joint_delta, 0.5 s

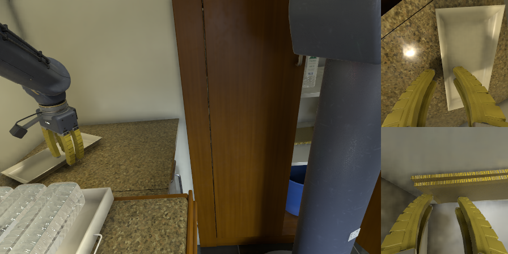R joints -12 12 17 78 18 -26 21, 435 -525 25, 69 -29 -67, 48 87 12, 53. L joints 55 91 -91 105 85 -59 -11, 367 659 305, 13 11 -99, 76 63 17, 39. Camera -290 501 639, 84 -30 -45, -38 -92 -9

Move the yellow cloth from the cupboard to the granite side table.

R506492499493493498499481 L490490494489487518501484
